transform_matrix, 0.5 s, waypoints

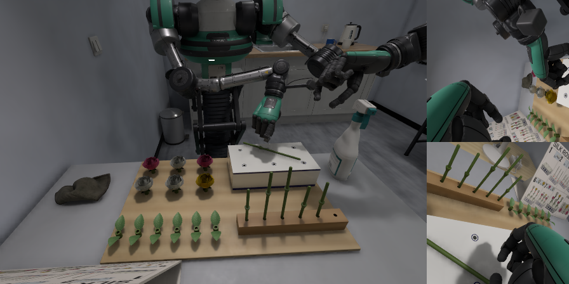R 421 128 917, 0 -1 -100, 83 -55 1, 8, tips 17 31 106, 18 64 108, 6 44 74, -10 40 66, -21 39 60. L 537 208 1095, 38 -59 -71, 60 74 -30, 10, tips 15 -29 124, 15 -65 125, 6 -43 74, -10 -41 66, -21 -39 59. Base. Camera 961 -97 1272, -84 6 -54, 9 100 -3
right matrix: 0.552 0.834 0.005 0.421 0.834 -0.552 -0.011 0.128 -0.007 0.010 -1.000 0.917; gripper: 0.008; thumb: 0.017 0.031 0.106; index: 0.018 0.064 0.108; middle: 0.006 0.044 0.074; ring: -0.010 0.040 0.066; little: -0.021 0.039 0.060
left matrix: -0.704 0.598 0.383 0.537 0.312 0.745 -0.590 0.208 -0.638 -0.296 -0.711 1.095; gripper: 0.010; thumb: 0.015 -0.029 0.124; index: 0.015 -0.065 0.125; middle: 0.006 -0.043 0.074; ring: -0.010 -0.041 0.066; little: -0.021 -0.039 0.059
base: 0.000 0.000 0.000

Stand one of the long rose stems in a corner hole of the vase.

right matrix: 0.589 0.808 0.002 0.421 0.808 -0.589 0.001 0.130 0.001 0.001 -1.000 0.860; middle: 0.006 0.044 0.075; little: -0.021 0.039 0.059
left matrix: -0.704 0.598 0.383 0.537 0.311 0.745 -0.590 0.207 -0.638 -0.297 -0.711 1.095; gripper: 0.011; index: 0.015 -0.065 0.126
